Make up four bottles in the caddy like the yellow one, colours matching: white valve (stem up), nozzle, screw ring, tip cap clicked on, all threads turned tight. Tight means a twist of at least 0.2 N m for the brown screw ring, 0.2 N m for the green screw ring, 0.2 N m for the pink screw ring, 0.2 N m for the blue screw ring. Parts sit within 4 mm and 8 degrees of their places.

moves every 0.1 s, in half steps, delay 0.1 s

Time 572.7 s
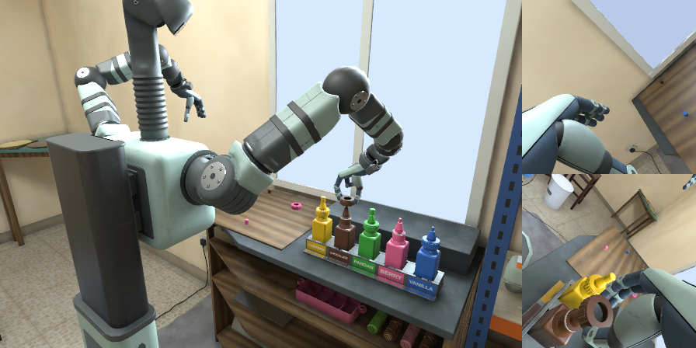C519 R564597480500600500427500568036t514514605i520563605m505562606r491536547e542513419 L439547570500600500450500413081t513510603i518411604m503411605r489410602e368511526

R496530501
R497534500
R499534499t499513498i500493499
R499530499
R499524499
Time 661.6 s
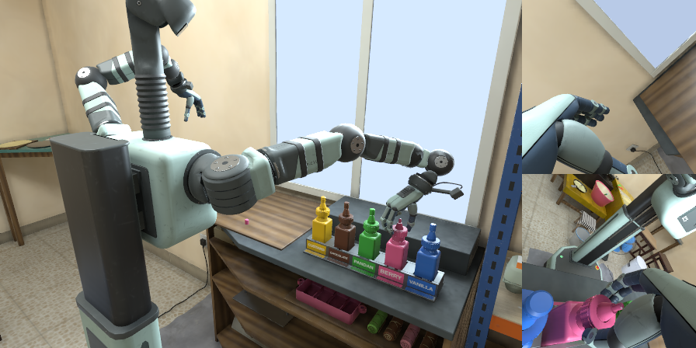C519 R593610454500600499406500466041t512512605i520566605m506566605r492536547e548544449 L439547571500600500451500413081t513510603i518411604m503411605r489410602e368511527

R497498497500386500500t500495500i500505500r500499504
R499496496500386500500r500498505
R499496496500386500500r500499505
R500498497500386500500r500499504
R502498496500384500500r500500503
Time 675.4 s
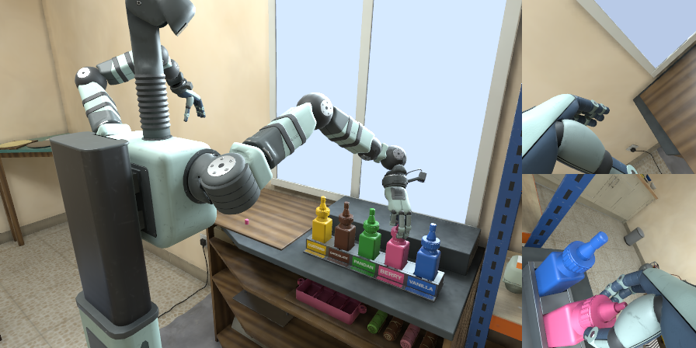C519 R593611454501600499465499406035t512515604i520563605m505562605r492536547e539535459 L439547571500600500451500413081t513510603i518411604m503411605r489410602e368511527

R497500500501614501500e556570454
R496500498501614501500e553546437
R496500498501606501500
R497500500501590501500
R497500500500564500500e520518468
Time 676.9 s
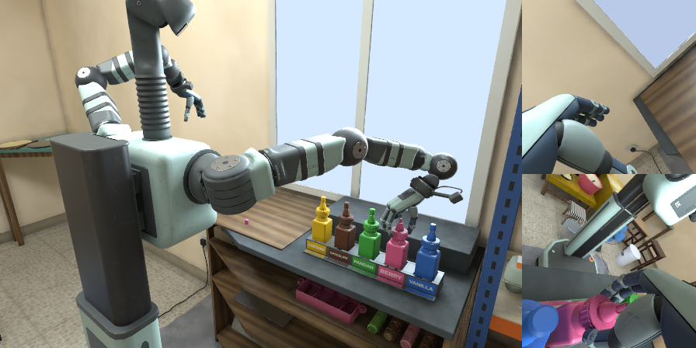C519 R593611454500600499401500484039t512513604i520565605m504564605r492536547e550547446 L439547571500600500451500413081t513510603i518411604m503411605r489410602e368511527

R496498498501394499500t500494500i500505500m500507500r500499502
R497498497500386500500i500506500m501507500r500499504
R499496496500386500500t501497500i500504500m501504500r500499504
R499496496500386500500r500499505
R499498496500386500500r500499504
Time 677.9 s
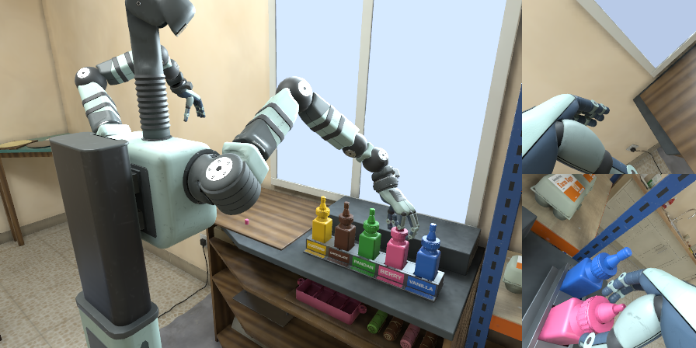C519 R593610454500600499565499424050t513507604i520570605m505571605r492534555e519517465 L439547571500600500451500413081t513510603i518411604m503411605r489410602e368511527

R503500500501384499500
R501500499500384500500
R501500499501386501500
R501500499503388500500
R501500499501388499500e570490416
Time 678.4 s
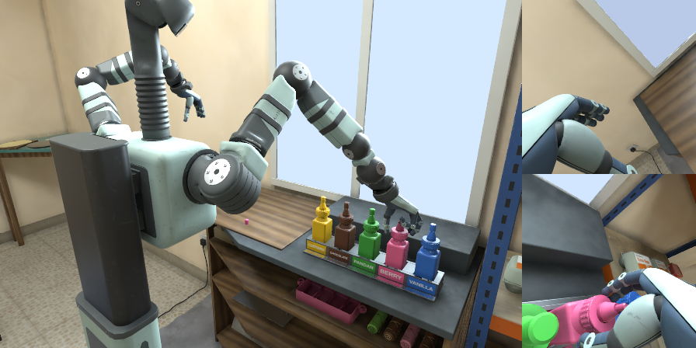C519 R593610455500600499598500520050t513507604i520570605m505571605r492534555e523509453 L439547571500600500451500413081t513510603i518411604m503411605r489410602e368511527

R501500499501388499500
R503500500501386501500
R503500500501382501500
R499500499500382500500
R496500498501382499500
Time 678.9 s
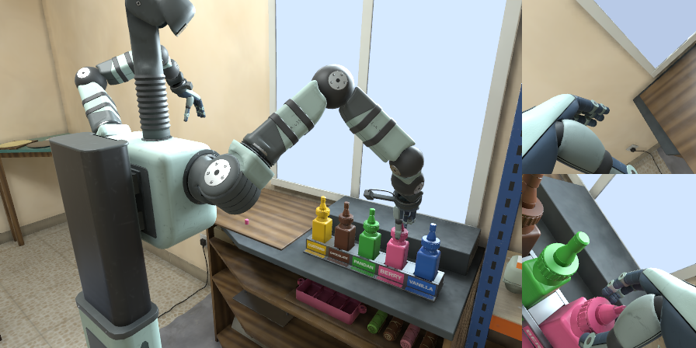C519 R594610455500600499532501595050t513507604i520570605m505571605r492534555e542515432 L439547571500600500451500413081t513510603i518411604m503411605r489410602e368511527

R494500500501384501500
R496500498501400501500e553578443
R497500497500422500500
R499496496501456499500e520540468
hold
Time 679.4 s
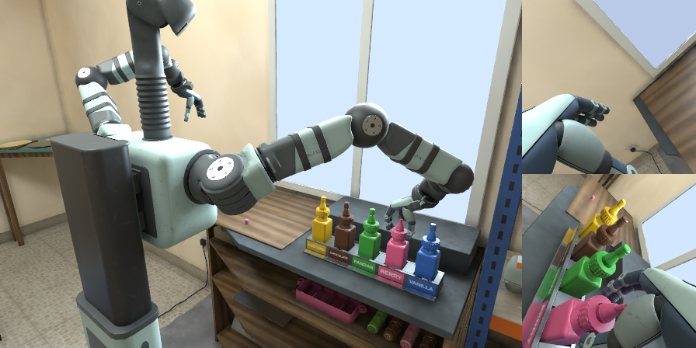C519 R594611455500600500454500589050t513507604i520570605m505571605r492534555e554532420 L439547571500600500451500413081t513510603i518411604m503411605r489410602e368511527

R496496501
hold
Rt500503500i500498500m500499500
Rt500506500i500495500m500495500
Rt500506500i500495500
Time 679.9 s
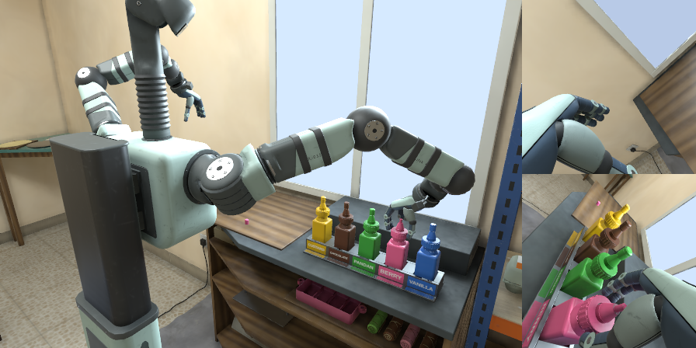C519 R593610456500600501454499589046t513510604i520568605m505569605r492534555e554532419 L439547571500600500451500413081t513510603i518411604m503411605r489410602e368511527

Rt500505500i500495500m500495500
Rt500504500i500495500m500495500
Rt500499500i500495500m500495500
Ri500501500m500495500
Ri500501500m500495500
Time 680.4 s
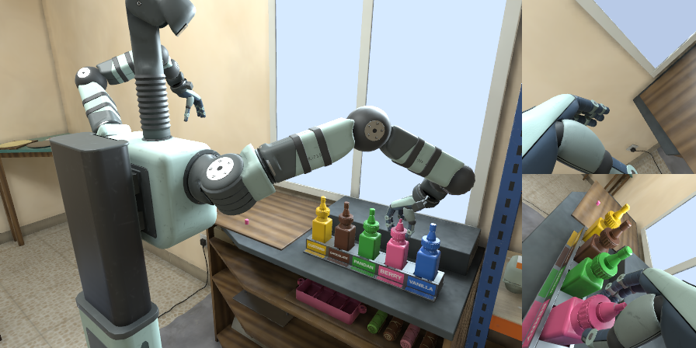C519 R593610456500600501454499589038t513511604i520563605m505562605r492534555e554532419 L439547571500600500451500413081t513510603i518411604m503411605r489410602e368511527

Rt500506500i499497500m500499500
Rt501518497i499490498m500494498r500500498
R496498498500502500500t501520496i499490498m500493497
R497500500499526501500t501520496i499490498m500491497r500500497
R499500501499554501500t502523495i499488498m500490497
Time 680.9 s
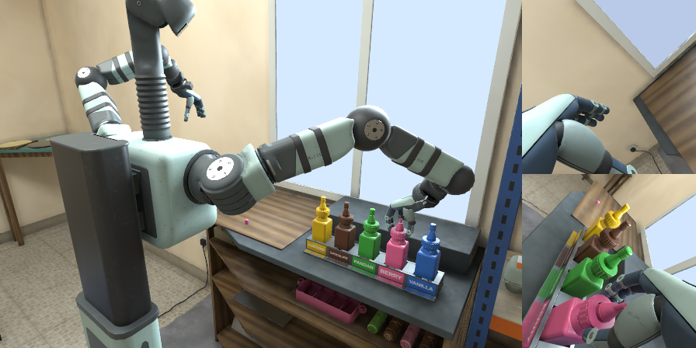C519 R593611456499600500461499592035t512514604i520562605m505561605r492534553e553530420 L439547571500600500451500413081t513510603i518411604m503411605r489410602e368511527

R497500500499584499500t503526493i498487497m500488496r500500498
R499500499499604499500t503528492i498486496m499487495r500500498
R500500497499614499500t504532491i498485496m499486495r500500498
R500500497499616499500t505534488i498483495m499484494r500500498
R499500496499616499500m500485494r500500498
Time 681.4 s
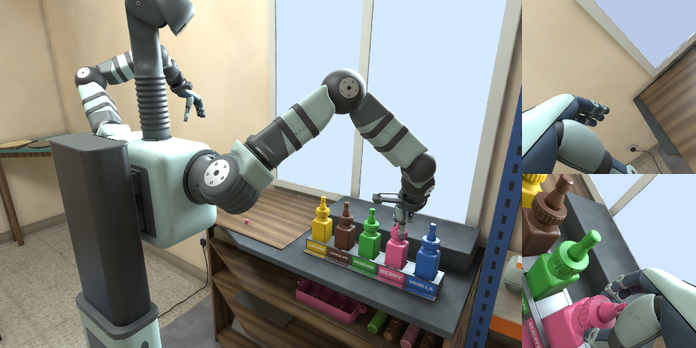C519 R594611455500600499550501586034t511514604i520561605m504560605r492534550e540511430 L439547571500600500451500413081t513510603i518411604m503411605r489410602e368511527

R500500497499616499500r500501498
R499500499499614499500
R497500500499612499500
R497500500500612500500r500501499
R500500500500614500500
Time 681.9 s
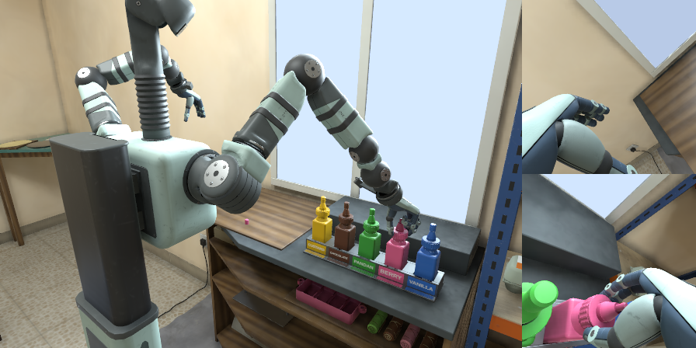C519 R593610454500600499600500500034t512515604i520562605m505561605r492535548e523508452 L439547572500600500451500413081t513510603i518411604m503411605r489410602e368511527

R500500500499616499500
R499500499499618499500
R499500499500618500500
R497502497500618500500
R497502497500616500500
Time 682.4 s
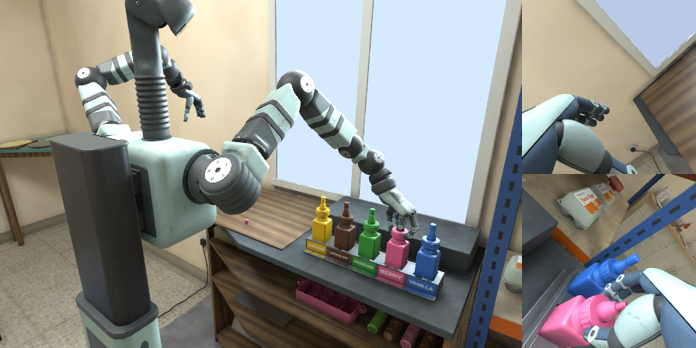C519 R593611454500600499547499412034t512515604i520562605m505561605r492536547e525518462 L439547571500600500451500413081t513510603i518411604m503411605r489410602e368511527

R496502498499616501500
R496500498499616501500
R496500498500616500500
R496500498500600500500
R496498498500580500500
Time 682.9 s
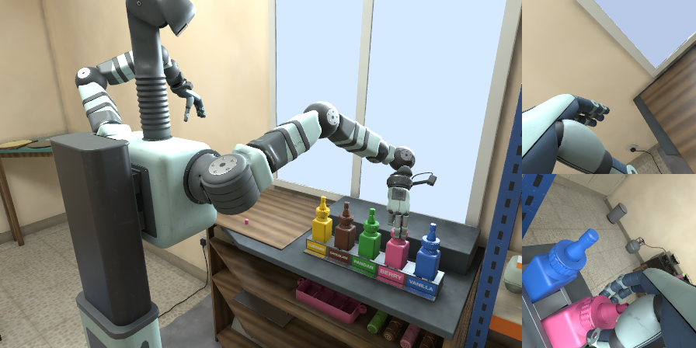C519 R593611454500600499447499415033t505516603i521561605m506562605r492536547e540538458 L439547571500600500451500413081t513510603i518411604m503411605r489410602e368511527

R494498500500550500500t513532489m499482493r500501499
R494498500501520501500t517532489
Rt520533489
hold
Rt521533488
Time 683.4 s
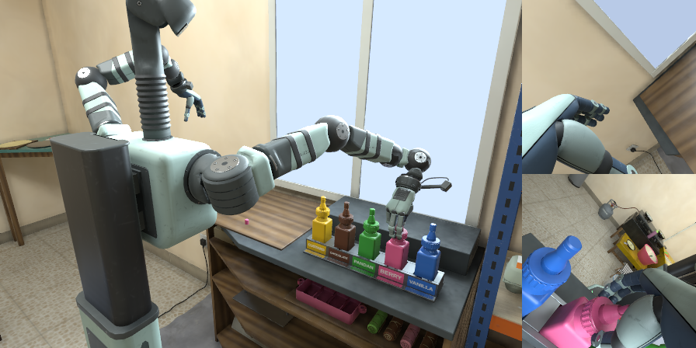C519 R593611454500600499430499428032t503516603i521560605m507562605r492537546e543542456 L439547571500600500451500413081t513510603i518411604m503411605r489410602e368511527

hold
R496498501t521534487i496484495
Rt518530491i497486496m498484494e501518504
R497498500500504500500t508513498i498494499m499493498
Rt499500500i500499500m500500501
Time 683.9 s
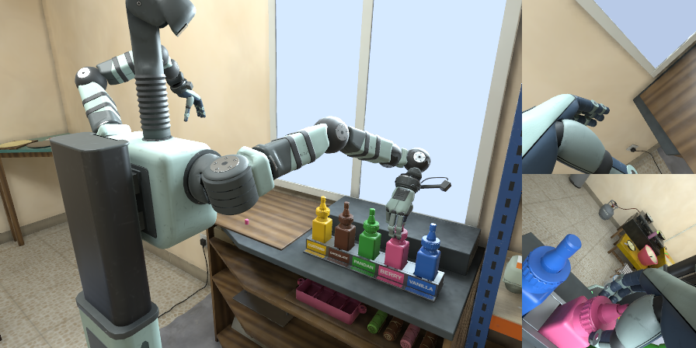C519 R593611454500600498431499428033t505515603i522560605m507562605r492537546e543544457 L439547571500600500451500413081t513510603i518411604m503411605r489410602e368511527

R496498498500506500500t499499500i499500500m500501500
Rt500499500i500501500
R499498499500504500500t501500500m500501500
Rt501499500i500502500m500502500
R499488499501480499500t503494500i500506500m500506500r500499502
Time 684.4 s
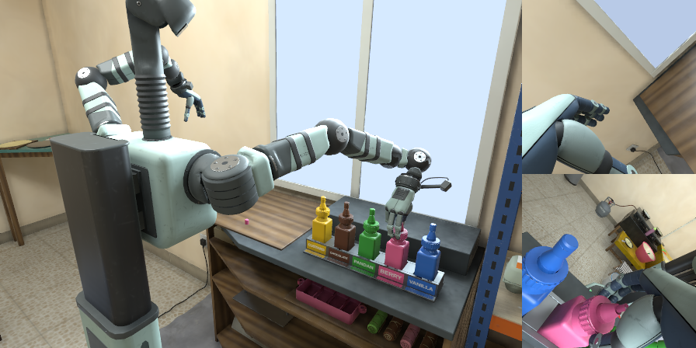C519 R593611454500600498428499430038t504513603i522563605m507564605r492537546e543544457 L439547571500600500451500413081t513510603i518411604m503411605r489410602e368511527

R497476497503450500500t506492500i499510500m499508500r500499504
R494450500500434500500t506495501i499507500m499506500r500499505
R491428505500430500500t505499501i499502500m499502500r500499505
R475422523500430500500t503501501i499499500m499499500r500499504
R455428542500430500500t502502500r500499504
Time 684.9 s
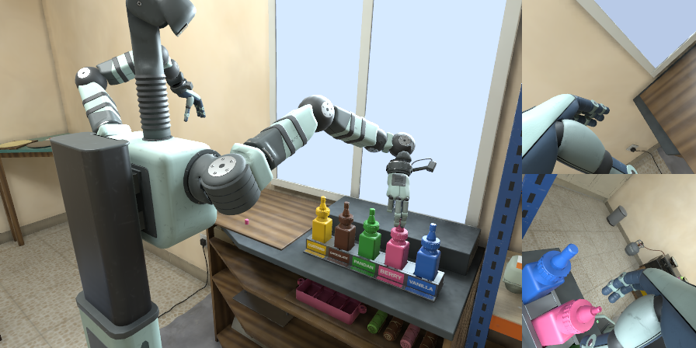C519 R591597457500600499477499403051t511507604i521570605m506571605r492535553e530525462 L439547571500600500451500413081t513510603i518411604m503411605r489410602e368511527

R441448560500430500500
R432468571500430500500t501501500
R428486575500432500500
R426496576500432500500
R428500575500430500500e431468499
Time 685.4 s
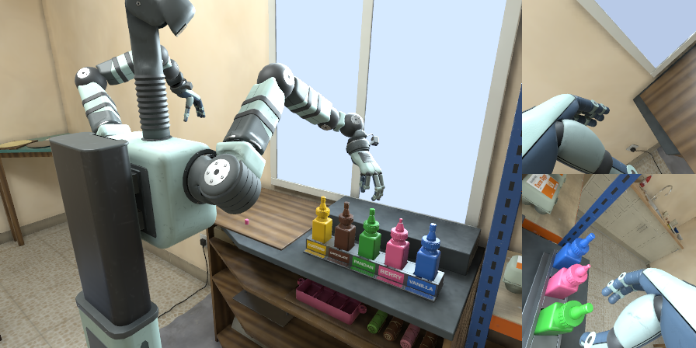C519 R573589476500600499542498409049t512509604i520570605m505570605r492534555e506509465 L439547572500600500451500413081t513510603i518411604m503411605r489410602e368511527

R428500575501430501500e449472490
R426500574501432501500e467474485
R426504574501432501500e478480485
R425512572501430501500e489484485
R424520568501430501500e502492487
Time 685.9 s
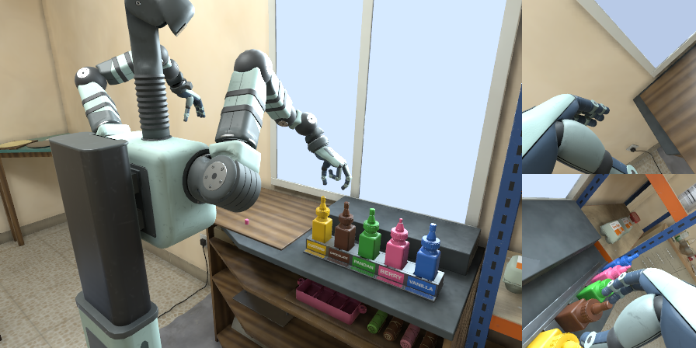C519 R552590497500600499589499454049t512509604i520570605m505570605r492534556e497502461 L439547571500600500451500413081t513510603i518411604m503411605r489410602e368511527

R423526564501432501500e513498493
R421534559501432501500e514504501
R422544554501430501500e514510509
R422552548501430501500e504514516
R423556544501430501500e505518520
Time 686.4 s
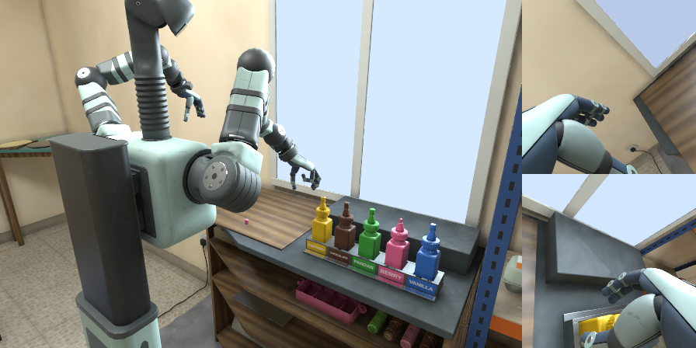C519 R531601514500600499599500517049t512509604i520570605m505570605r492534556e499503461 L439547571500600500451500413081t513510603i518411604m503411605r489410602e368511527

R422558542503430500500e515526525
R422560542503430500500e523534528
R425560542501430501500e529542528
R425558542501432501500e530546529
R423558541501432501500e534552531
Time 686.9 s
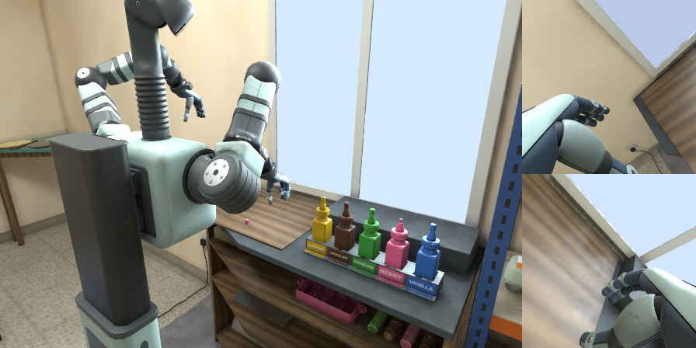C519 R510617526500600500568500574049t512509604i520570605m505570605r492534556e504512468 L439547571500600500451500413081t513510603i518411604m503411605r489410602e368511527

R423558541500430500500e526554531
R425558540500430500500e523558528
R431552537503430500500e532560522
R441546533501430501500e530554518
R457536524500430500500
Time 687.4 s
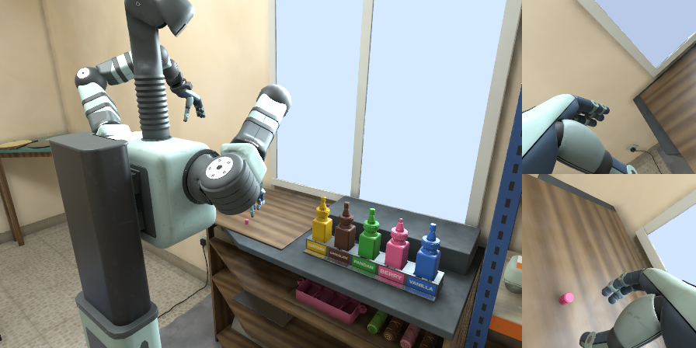C519 R490632537500600500510500599049t512509604i520570605m505570605r492534556e511527475 L439547572500600500451500413081t513510603i518411604m503411605r489410602e368511527

R467526517500430500500
R480514508501452501500
R494504500501480501500
R500498497
hold
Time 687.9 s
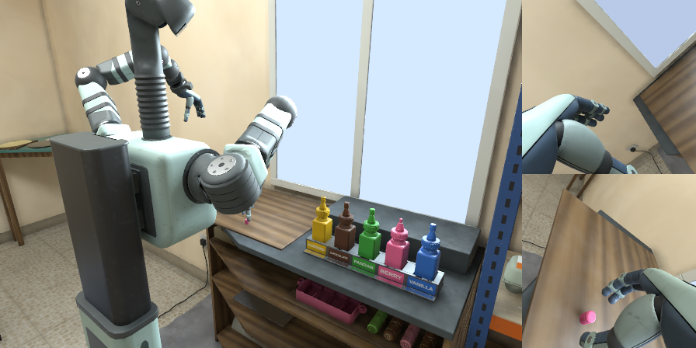C519 R486636539500600500476500597049t512509604i520570605m505570605r492534556e514532476 L439547572500600500451500413081t513510603i518411604m503411605r489410602e368511527

hold
hold
hold
R504498496
hold
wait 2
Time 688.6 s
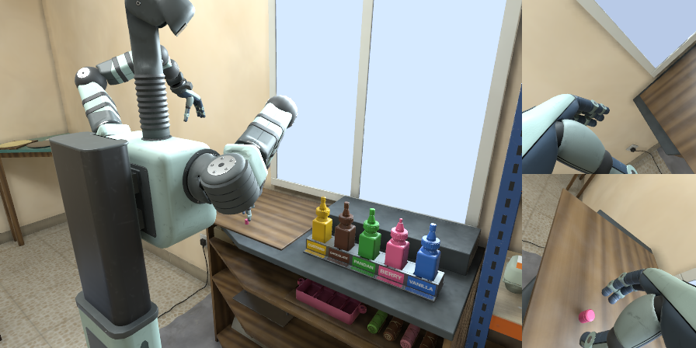C519 R486636539500600500476500597049t512509604i520570605m505570605r492534556e514531476 L439547571500600500451500413081t513510603i518411604m503411605r489410602e368511527

R497500497t500503500i500497500m500497500
R497502497t500505500i500495500m500495500
R497502497i500495500m500495500
R500502497501500499500t500504500i500495500m500495500
R500502497t500504500i500495500m500495500
Rt500504500i500495500m500495500
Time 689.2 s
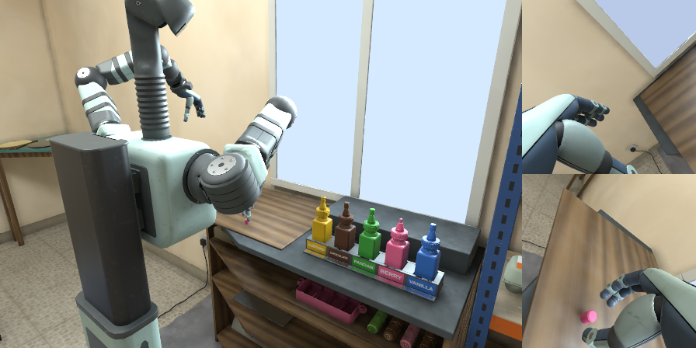C519 R486636539500600500476500597036t512515604i520563605m505563605r492534556e514532476 L439547571500600500451500413081t513510603i518411604m503411605r489410602e368511527

R500502497t500504500i500495500m500495500
R500504497t500504500i500495500m500495500
R500508497t500504500i500495500m500495500
R500512497t500504500i500495500m500495500
R500514497t500504500i500495500m500495500
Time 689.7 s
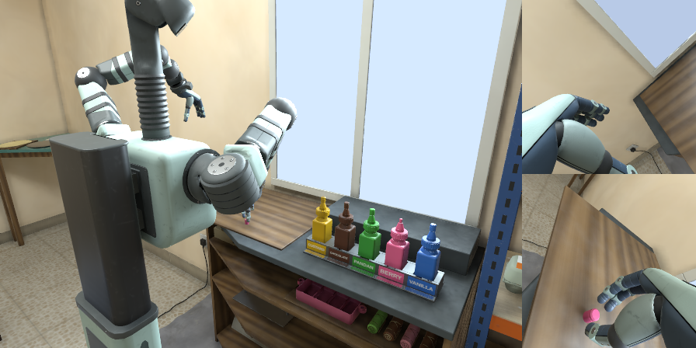C519 R486639539500600500476500597022t512520605i520555605m505555605r492534556e514534477 L439547571500600500451500413081t513510603i518411604m503411605r489410602e368511527

R500512497t500505500i500495500m500495500
R500508497t500505500i500495500m500495500
Rt500505500i500495500m500495500
Rt500505500i500494500m500495500
Rt500505500i500494500m500495500
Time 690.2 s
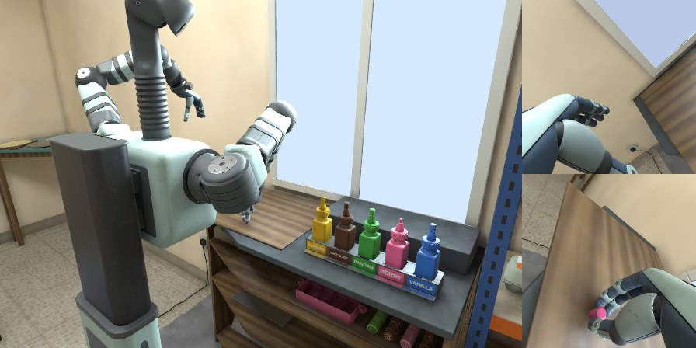C519 R486641539500600500476500597009t513526605i520548606m505548606r492534556e514535478 L439547571500600500451500413081t513510603i518411604m503411605r489410602e368511527

Rt500503499i499498499m500499499
Rt501507498i499497498m500498498r500500498
Ri499498498
Rr500500497
R502496496
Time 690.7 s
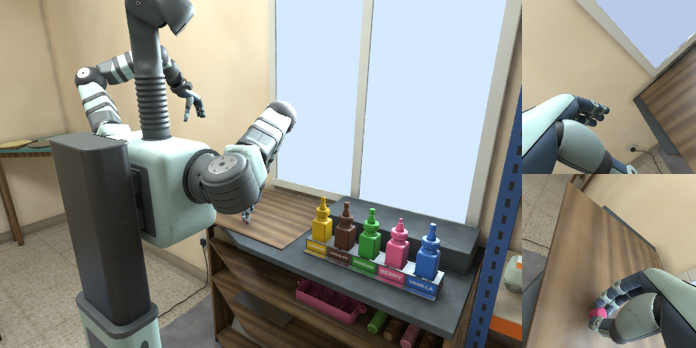C519 R486641539500600500476500597008t513527605i520547605m505547605r492534553e514535478 L439547571500600500451500413081t513510603i518411604m503411605r489410602e368511527

R510488490
R519478482r500500498
R535462470
R550448459
R558440454r500501498
